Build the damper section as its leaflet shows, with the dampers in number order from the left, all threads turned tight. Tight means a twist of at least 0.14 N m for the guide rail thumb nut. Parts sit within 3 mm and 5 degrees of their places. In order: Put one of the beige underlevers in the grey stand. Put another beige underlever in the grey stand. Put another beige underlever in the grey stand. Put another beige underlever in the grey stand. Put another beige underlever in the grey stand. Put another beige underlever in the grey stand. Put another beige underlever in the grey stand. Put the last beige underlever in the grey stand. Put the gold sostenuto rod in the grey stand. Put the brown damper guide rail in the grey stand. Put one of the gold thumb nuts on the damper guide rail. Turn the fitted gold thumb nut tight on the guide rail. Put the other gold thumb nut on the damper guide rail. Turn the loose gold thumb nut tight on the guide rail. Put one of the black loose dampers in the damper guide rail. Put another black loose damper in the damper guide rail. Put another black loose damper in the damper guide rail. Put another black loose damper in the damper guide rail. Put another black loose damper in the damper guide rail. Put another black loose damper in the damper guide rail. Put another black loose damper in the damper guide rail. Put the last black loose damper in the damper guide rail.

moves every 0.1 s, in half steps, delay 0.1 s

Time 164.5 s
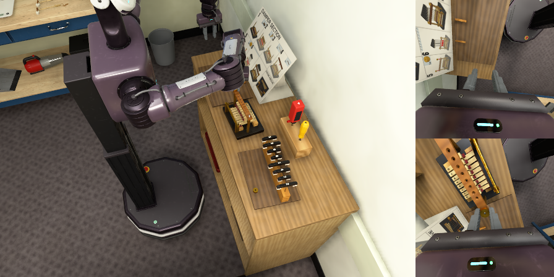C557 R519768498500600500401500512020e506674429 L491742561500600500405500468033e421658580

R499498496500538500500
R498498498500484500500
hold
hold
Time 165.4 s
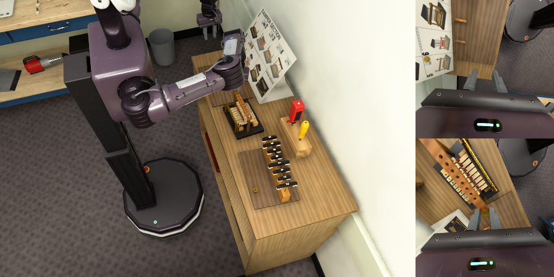C557 R519768498500600501404499527021e506675428 L491742561500600500405500468033e421658580

R500498498500548500500
R500498498500548500500e499504504
R499498496500544500500
R497498496500526500500
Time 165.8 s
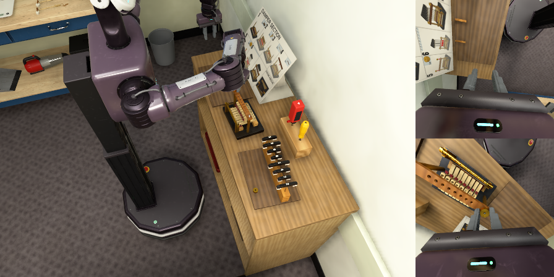C557 R519768498500600500417499556021e506674429 L491742561500600500405500468033e421658580

hold
hold
R497498496500500500512
hold
hold
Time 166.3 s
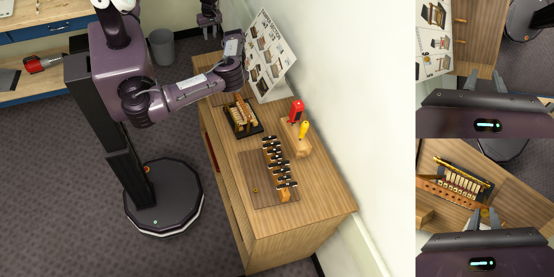C557 R519768498500600500424500565020e506675428 L491742561500600500405500468033e421658580

hold
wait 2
R499496496
R499484494e498484500
R500470488502502500510e497466496
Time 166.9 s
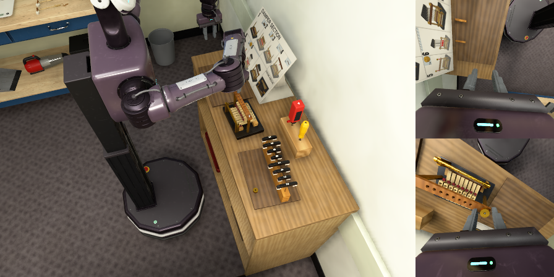C557 R519768498500600500424500565032e506675428 L491741561500600500405500468033e421658580

R501462461e506460466
R503462428500502498500e516472434
R507480399501506496500e519486409
R510500380503510495500e516494389
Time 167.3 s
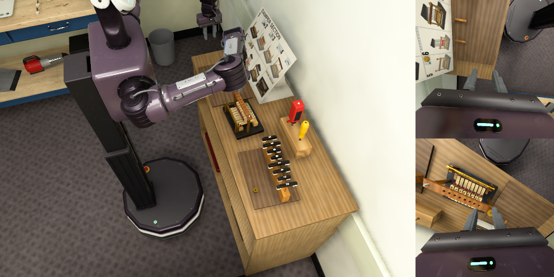C557 R520760487501600501425500566042e509666413 L491741561500600500405500468033e421658580

R510508372503512495500e508500378
R510508370503514495500e495500379
R510508368503516493500
R510508368503516493500
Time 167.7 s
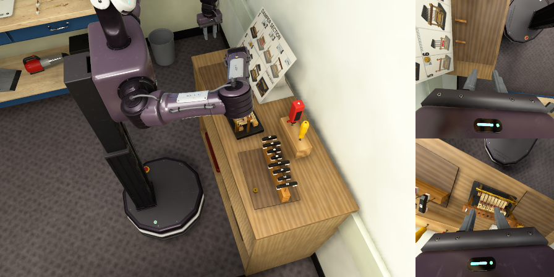C557 R523761462505600503431501573042e509666392 L491741560500600500405500468033e421658580

R510508368505514493500
R510508368505514493500e444512378
R511508366505516493500e432514387
R512508368505516495500e421524393
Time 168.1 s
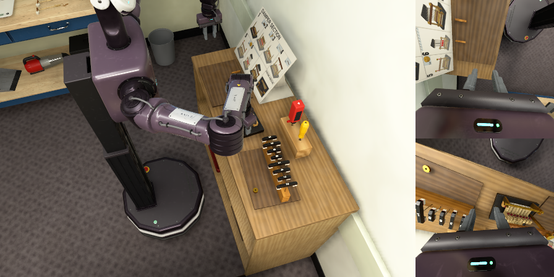C557 R526763430512599506441502581042e495669356 L491741561500600500405500468033e421658580

R510508368505516495500e408528399
R510508370505516493500
R511508374505514493500
R510510378503510495500
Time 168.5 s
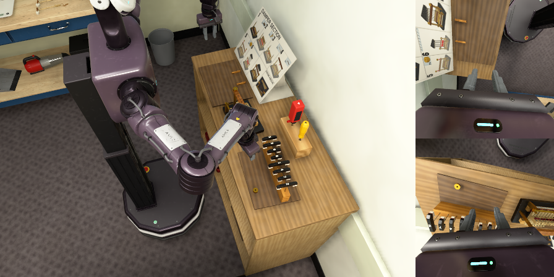C557 R529765404517598509450501587042e479675339 L491741560500600500405500468033e421658580

R507514399502506498500
R504522426
R503530461
R502540489
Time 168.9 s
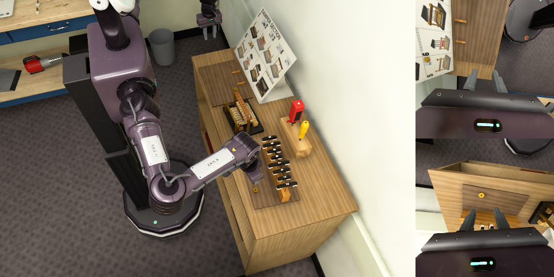C557 R530769382519598510455500589042e462682330 L491741560500600500405500468033e421658580

R507560505
R511576506
R509568506
R507550505
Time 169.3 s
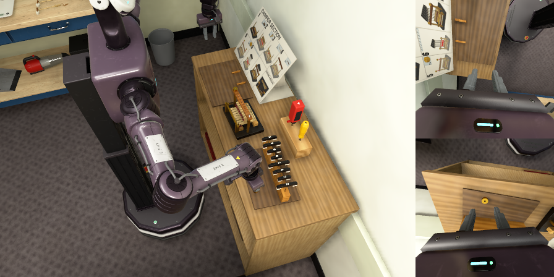C557 R533784381518598509455500589042e469682333 L491741560500600500405500468033e421658580

R503530504
R501514504
R500504502
R498500500
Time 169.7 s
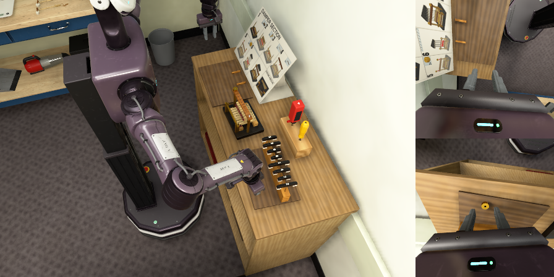C557 R534791382519598510455500589042e472682335 L491741560500600500405500468033e421658580

hold
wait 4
R498498502
hold
hold
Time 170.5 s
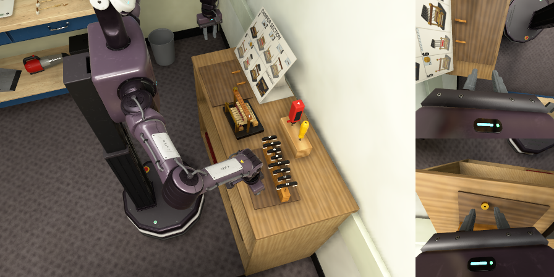C557 R534791382519598510455500589042e472682335 L491741560500600500405500468033e421658580

hold
R500512502500502500500e509510506
R504528501e516516511
R506536501
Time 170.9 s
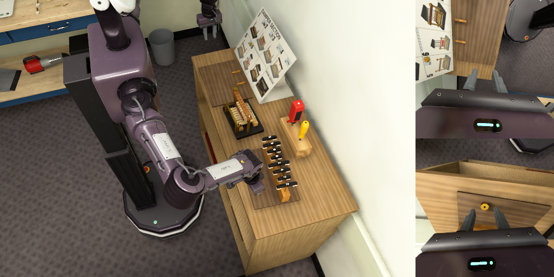C557 R534793382519598509456500590042e473683335 L491742560500600500405500468033e421659580

R507536503
R503528504
R500514502500502500460
R498506498500502500460
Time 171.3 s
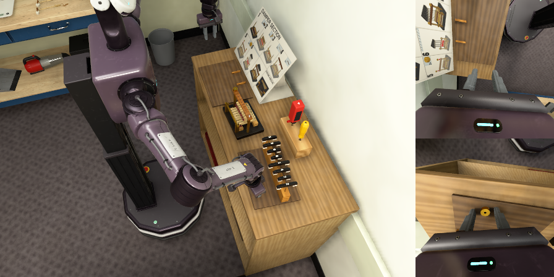C557 R536800383519598509456500590042e477685338 L491741560500600500405500468033e421659580

R498500498500500500460
hold
hold
R500498500500500498473
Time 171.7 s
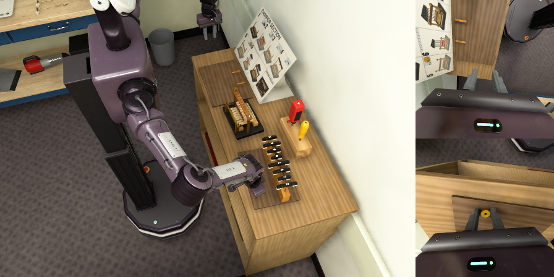C557 R536800383518598509456500590021e478686338 L491741560500600500405500468033e421659580

hold
R498498500500500500500
R496496501
R494484499
R491464498
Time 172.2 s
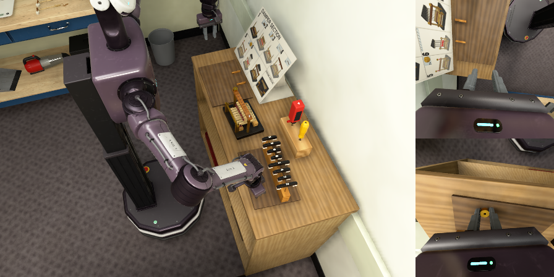C557 R536800383519598509456500590020e477685338 L491741560500600500405500468033e421659580

R487434494
R480408492
R478398490
R480402492
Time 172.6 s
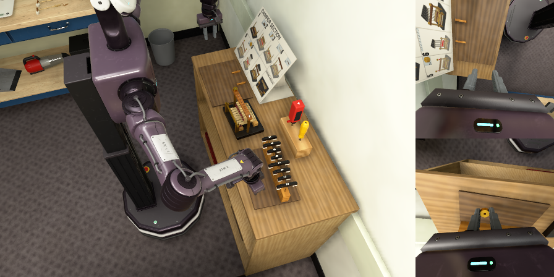C557 R534787381519598509456500590020e469683333 L491741560500600500405500468033e421659580

R487426496
R494452501
R499466516498496502500
R500472531500490500500
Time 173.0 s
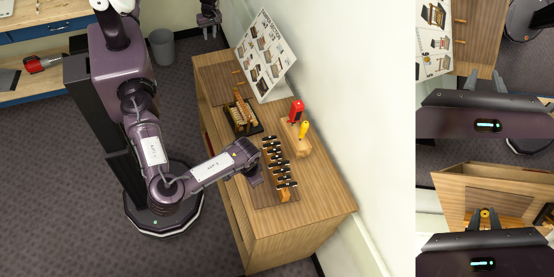C557 R531769381519598509456500590020e462682330 L491741560500600500405500468033e421659580

R500482541500478500500
R496488545500460500500
R497490547500438500500
R497490547500420500500e536486518
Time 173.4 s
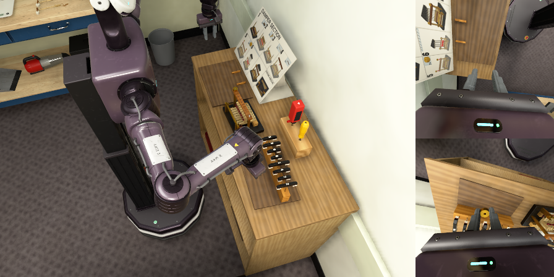C557 R531766390516598513436500576020e468681333 L491741560500600500405500468033e421659580

R497492547500412500500e543482520
R496492545502410500500
R494492542502408500500
R494490542500410500500
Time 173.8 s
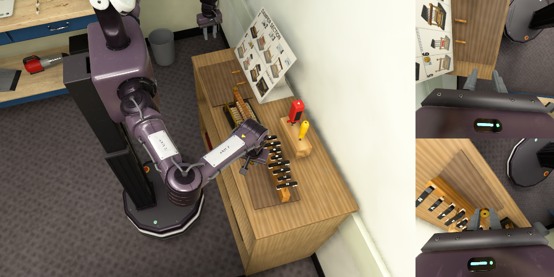C557 R531765399506598520404500528020e474679336 L491741560500600500405500468033e421658580

R493490540500410500500
R493492540500408498500e558478550
R495492540500408498500
R495490540500408500500
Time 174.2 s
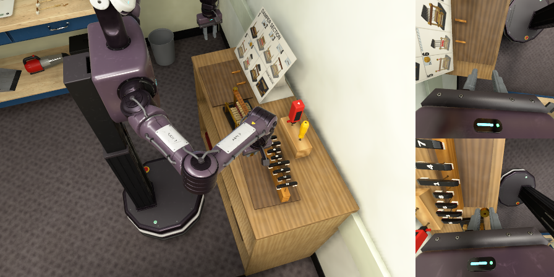C557 R530763408491598519409500459020e485676344 L491741560500600500405500468033e421658580

R495492538500410500500e552478561
R497492537500410500500e550462570
R496490535500408500500e544458573
R498490535500408498500
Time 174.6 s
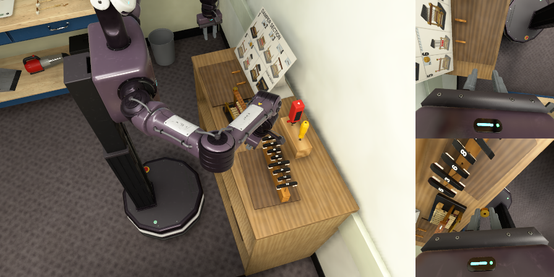C557 R529761417481598509458500409020e496669357 L491742560500600500405500468033e421658580

R498492535500410498500
R500492535500410500500
R500492535500408500500
R501492536500408500500e518472574
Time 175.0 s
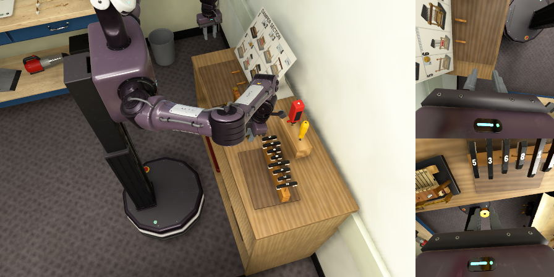C557 R530760426480598492535500406020e505662376 L491741561500600500405500468033e421658580

R503492536500408500500e513472571
R503492536502408500500e508474564
R503492536502410500500
R503490536500410500500
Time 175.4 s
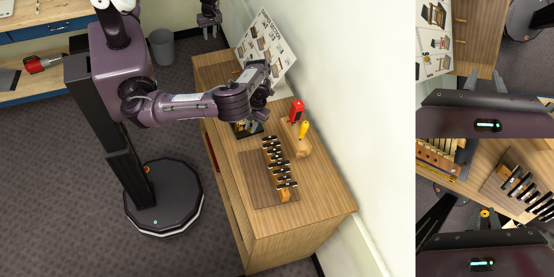C557 R531758435490598482588500452020e506655390 L491742561500600500405500468033e421658580

R503492538500410500500
R505492540500408500500
R505492540500412500500
R504492540502420500500
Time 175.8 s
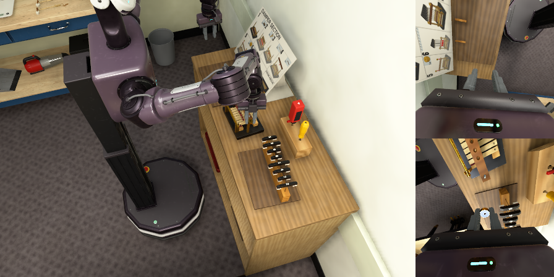C557 R532756444504598479598500520020e505651399 L491742561500600500405500468033e421658580

R501494538502438500500
R500498535500456500500
R502504534500472500500
R500514535500484500500
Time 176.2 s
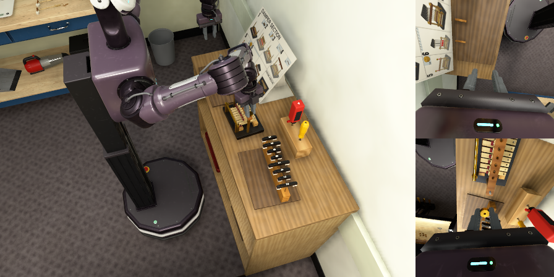C557 R533756452512598482582500557020e504649403 L491741561500600500405500468033e421658580

R499524527
R499532514
R499526504502500500500
R498514498
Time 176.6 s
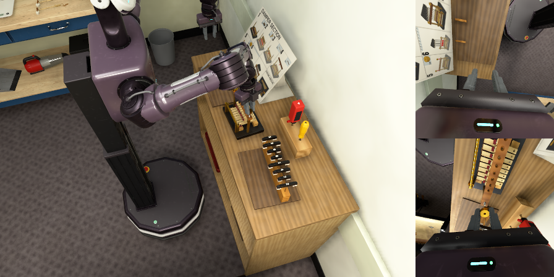C557 R533761458513598483578501563020e505652410 L491742561500600500405500468033e421658580

R499504496
hold
hold
hold
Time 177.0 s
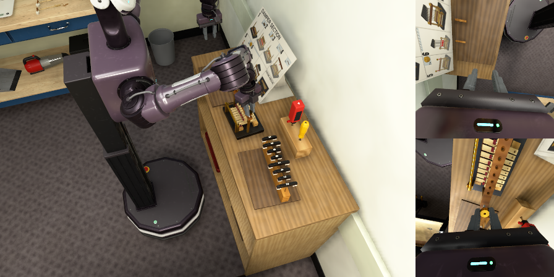C557 R533763458513598484578500563020e506653410 L491741560500600500405500468033e421658580

hold
R497500496
R497500494
R499500494
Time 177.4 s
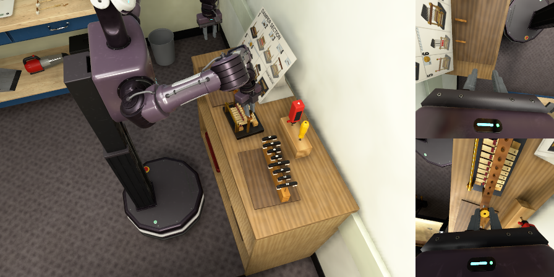C557 R533763458513598484578500563020e506653410 L491742561500600500405500468033e421658580

hold
hold
R497498496
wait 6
R498502498
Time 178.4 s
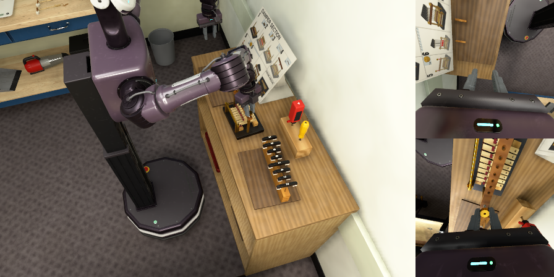C557 R533763458513598484578500563020e506653409 L491741561500600500405500468033e421658580

R498506498
R498508498e505516503
R498508498e508522499
R499508496e508522499
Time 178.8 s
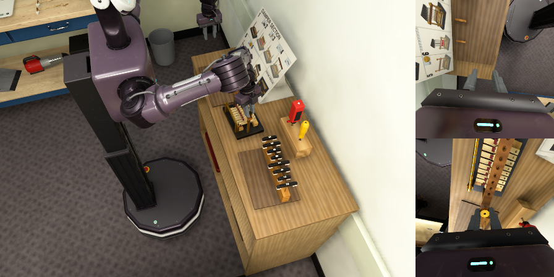C557 R533765458513598484578500563020e506655410 L491742561500600500405500468033e421658580

R497508496e506518501
R497508496e505516503
R500506498
R498506498
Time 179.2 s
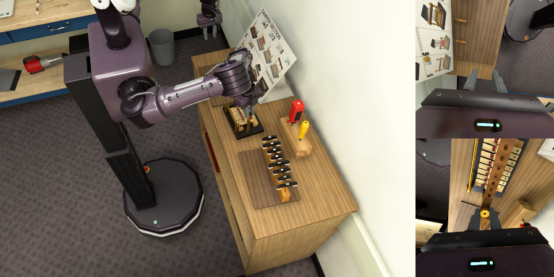C557 R533767458513598484578500563020e508658409 L491742561500600500405500468033e421658580

R498504498
R498498498
hold
hold
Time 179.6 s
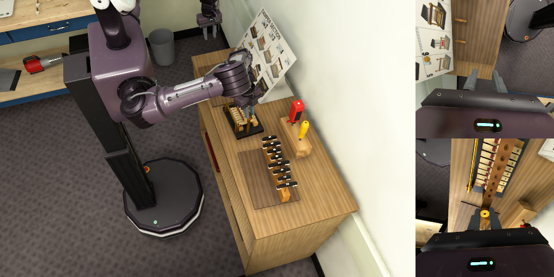C557 R533767458513598484578500563020e508659409 L491742561500600500405500468033e421658580

hold
hold
hold
R498498498500500500512
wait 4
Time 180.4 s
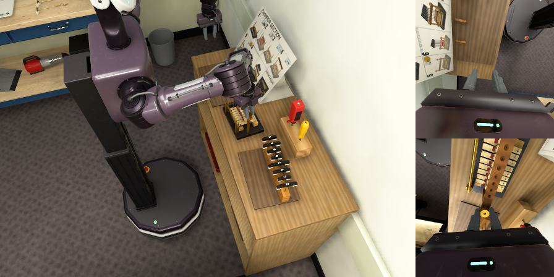C557 R533767458513598484578500563027e508659409 L491741561500600500405500468033e421658580

hold
R499500496505500503500
R499502496510500508500
R499502494514500512500
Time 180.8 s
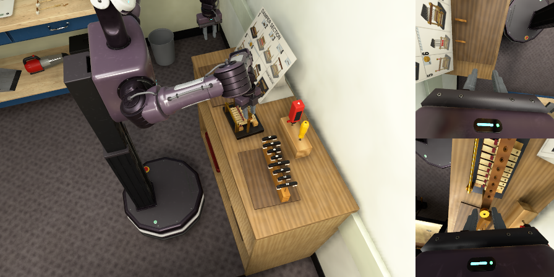C557 R533767458510599487578501563032e508659406 L491742561500600500405500468033e421658580

R497502496519500515500
R497502496517500513500
R497500496512500510500
R498500498507500505500
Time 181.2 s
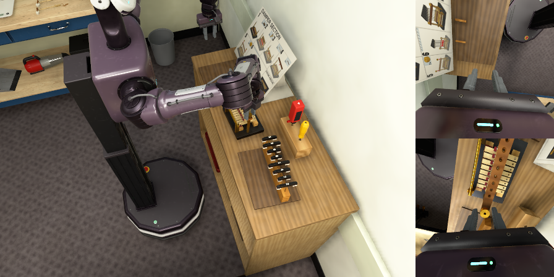C557 R533768458501600498578500563032e509661399 L491741560500600500405500468033e421658580

hold
R498498498
hold
hold
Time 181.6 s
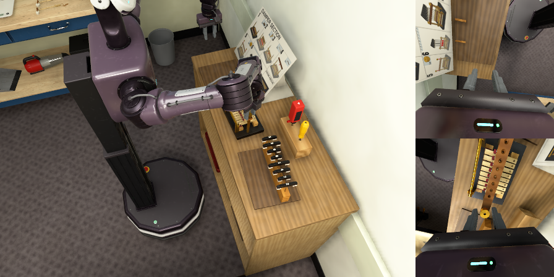C557 R533768458500600499578500563032e509661397 L491742561500600500405500468033e421658580

R497500496500500500479
hold
hold
hold
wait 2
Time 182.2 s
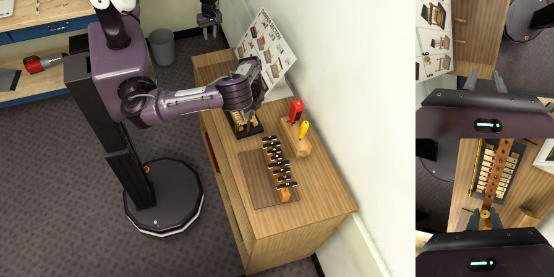C557 R533768458500600499578500563020e509661397 L491742561500600500405500468033e421658580

hold
hold
R497498496500514500500
R497498496500542500500
R497498496500570500500
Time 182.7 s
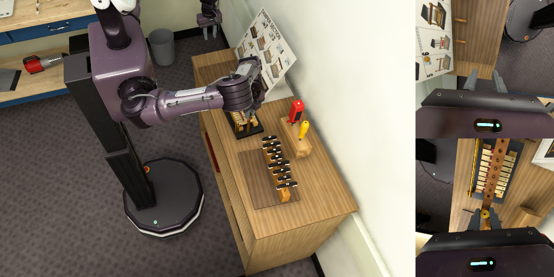C557 R533768458500600499586500551020e509662397 L491742561500600500405500468033e421658580

R497498496502592500500
R497498496502602500500
R497498496500606500500
R497498496500608500500
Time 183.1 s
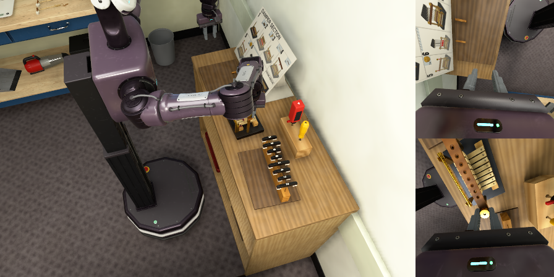C557 R533768458500600500599500489020e510667394 L491742561500600500405500468033e421658580

R497498496500608500500e503522495
R497498496500608500500
R497498496500608500500e501504504
R497498496500608500500
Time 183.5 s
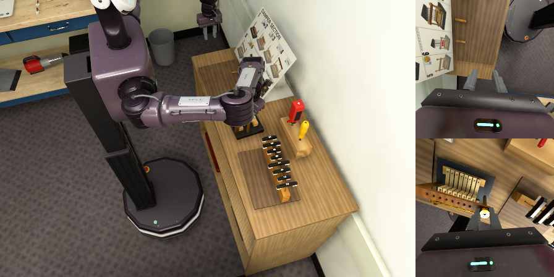C557 R533768458500600500550500413020e510671393 L491742561500600500405500468033e421658580

R497498496500608500500e501502504
R497498496500608500500e501500504
R497498496500608500500e500496510
R497498496500608500500
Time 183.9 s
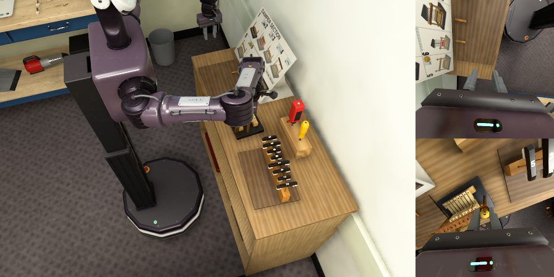C557 R533768458500600500469500405020e510671392 L491742561500600500405500468033e421658580

R499498496500608500500e501500506
R499498496500608500500e501498506
R499498496500608500500e501498506
R499498496500608500500e501502504
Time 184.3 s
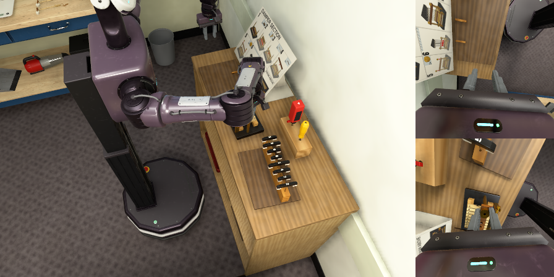C557 R533768458500600500409500458020e510672392 L491741561500600500405500468033e421658580

R497498496500608500500e501504504
R497498496500608500500e501504506
R497498496500608500500e501500506
R497498496500608500500e500496510
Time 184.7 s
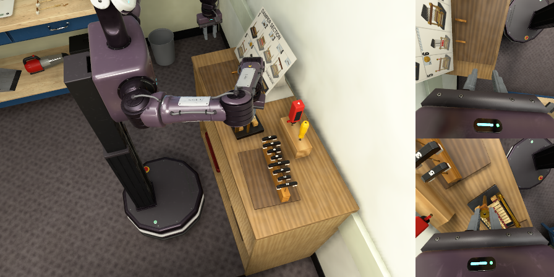C557 R533768458500600500404500529020e511672392 L491741561500600500405500468033e421658580

R497498496500608500500e500496510
R497498496500598500500e501502506
R497498496500580500500
R497498496500552500500
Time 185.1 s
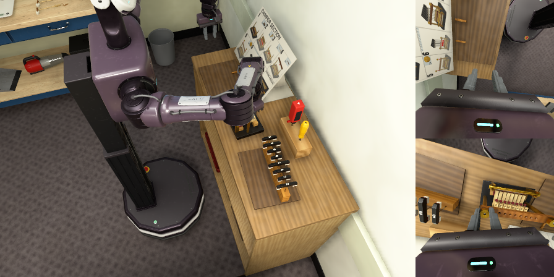C557 R533768458500600500452500588020e510671393 L491741561500600500405500468033e421658580

R497498496500524500500
hold
hold
R497498496500498500510
hold
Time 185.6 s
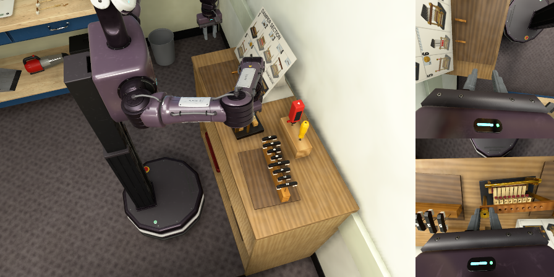C557 R533768458500600500467500594020e511673392 L491742561500600500405500468033e421658580

hold
hold
hold
hold
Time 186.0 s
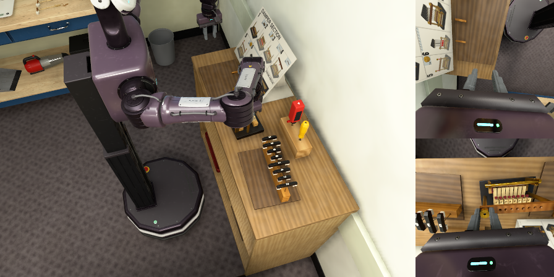C557 R533768458500600500467500594027e511673392 L491742561500600500405500468033e421658580

R500498498500496500500
R500498498500474500500e500488508
R500498498500446500500
R498498498500418500500
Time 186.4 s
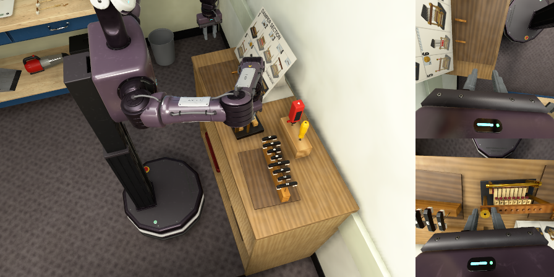C557 R533768458500600500454500589030e510671393 L491742561500600500405500468033e421658580

R497498496500400500500e498480511
R497498496500394500500
R498500498500392500500e497476517
R498500498500390500500
